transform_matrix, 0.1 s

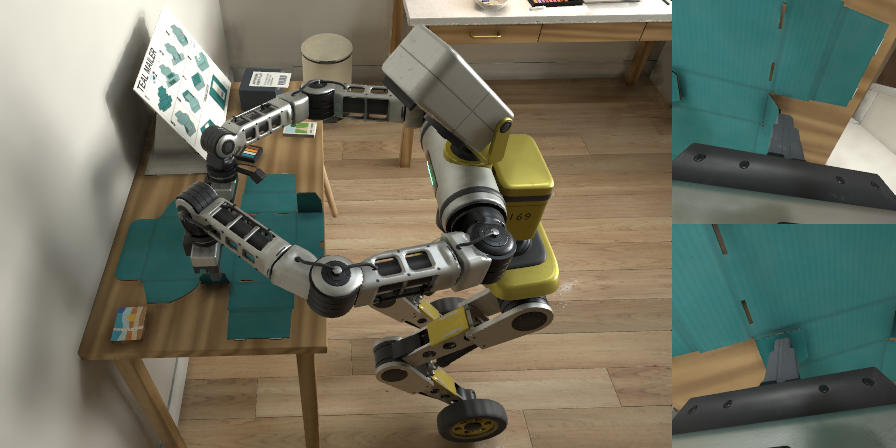R 562 -64 20, 2 17 -99, 3 99 17, 0. L 567 142 73, 0 0 -100, 2 100 0, 0. Base. Camera 357 860 985, -4 -68 -73, -100 6 0
right matrix: -0.999 0.031 0.016 0.562 0.033 0.986 0.166 -0.064 -0.011 0.166 -0.986 0.020; gripper: 0.000
left matrix: -1.000 0.019 0.003 0.567 0.019 1.000 -0.001 0.142 -0.003 -0.001 -1.000 0.073; gripper: 0.000
base: 0.000 0.000 0.000

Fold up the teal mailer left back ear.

right matrix: -1.000 0.030 0.009 0.562 0.031 0.986 0.162 -0.065 -0.004 0.162 -0.987 0.012
left matrix: -1.000 0.027 -0.008 0.566 0.028 0.994 -0.102 0.100 0.005 -0.102 -0.995 0.055; gripper: 0.001
base: 0.000 0.000 -0.001
